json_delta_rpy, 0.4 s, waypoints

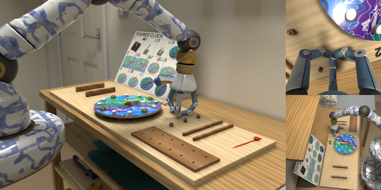R 586 -119 19, -8 5 -100, 80 60 -4, 7, tips 0 -11 131, 9 5 131, -11 5 133. Base. Camera -52 -783 355, 57 78 -28, 81 -59 -1

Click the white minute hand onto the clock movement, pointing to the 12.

{"arm": {"position": {"x": 3.4, "y": -2.3, "z": 1.1}, "rotation": {"roll": -1.1, "pitch": -1.4, "yaw": 0.0}, "grip": 0.16, "thumb": {"thumb_x": 0.0, "thumb_y": -10.2, "thumb_z": -0.1}, "index": {"index_x": 8.4, "index_y": 4.8, "index_z": -0.1}, "middle": {"middle_x": -8.6, "middle_y": 5.8, "middle_z": -1.2}}, "base": {"forward": 0.0, "left": 0.1, "turn_left": 0.0}}
